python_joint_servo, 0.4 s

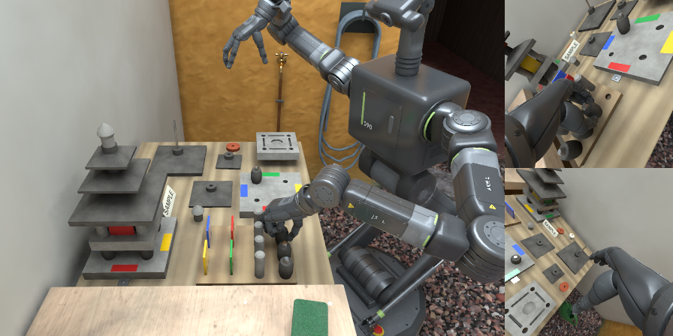R joints 152 73 -96 120 98 -102 54, 361 -326 321, -1 0 -100, 99 -15 -1, 96, tips 15 -12 123, 21 106 124, 4 106 125, -13 107 122, -28 104 102. L joints 79 50 -70 109 81 -62 0, 488 130 45, 0 1 -100, -56 83 1, 27, tips 15 -27 124, 23 -69 125, 7 -69 125, -10 -40 60, -21 -40 54. Torso joints 216. Base. Camera 857 695 700, -37 -74 -56, -89 45 0
right.servo_j([2.656, 1.281, -1.669, 2.102, 1.703, -1.780, 0.945])
right.gripper.move(0.096)
right.move_thumb(0.015, -0.012, 0.123)
right.move_index(0.021, 0.106, 0.124)
right.move_middle(0.004, 0.106, 0.125)
right.move_ring(-0.013, 0.107, 0.122)
right.move_little(-0.028, 0.104, 0.102)
left.servo_j([1.374, 0.876, -1.227, 1.906, 1.407, -1.086, 0.005])
left.gripper.move(0.027)
left.move_thumb(0.015, -0.027, 0.124)
left.move_index(0.023, -0.069, 0.125)
left.move_middle(0.007, -0.069, 0.125)
left.move_ring(-0.010, -0.040, 0.060)
left.move_little(-0.021, -0.040, 0.054)
torso.move(0.216)
base.move(0.000, 0.000, 0.000)

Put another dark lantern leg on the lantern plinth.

right.servo_j([2.657, 1.281, -1.669, 2.101, 1.704, -1.781, 0.944])
left.servo_j([1.464, 0.813, -1.207, 1.990, 1.400, -1.181, 0.171])
left.gripper.move(0.012)
left.move_thumb(0.016, -0.040, 0.120)
left.move_index(0.023, -0.062, 0.123)
left.move_middle(0.006, -0.063, 0.123)
left.move_ring(-0.010, -0.041, 0.058)
left.move_little(-0.021, -0.040, 0.052)
